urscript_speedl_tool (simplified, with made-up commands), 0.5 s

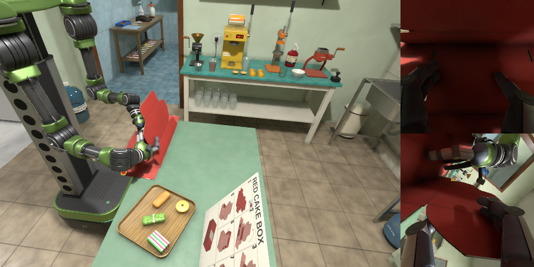R -213 627 793, 12 -4 99, -67 -74 5, 46, tips 0 -35 145, 12 25 145, -12 31 146. L -219 733 928, 69 72 -9, -20 6 -98, 102, tips 0 60 146, 12 -58 146, -12 -59 147. Base. Camera 1534, 2 61 79, 100 -4 0

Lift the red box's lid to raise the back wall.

right: speedl(in_tool([-0.155, -0.112, 0.002, 0.09, -0.08, 1.17]), a=5)
right: rq_move(191)
right: set_thumb([0.000, -0.013, 0.004])
right: set_index([0.000, 0.011, 0.002])
right: set_middle([0.000, 0.011, 0.003])
left: speedl(in_tool([0.000, 0.000, 0.000, 0.00, 0.00, 0.00]), a=5)
left: rq_move(79)
left: set_thumb([0.000, -0.004, -0.001])
left: set_index([0.000, 0.000, 0.000])
left: set_middle([0.000, 0.003, -0.001])
set_base([0.000, 0.000, 0.000])
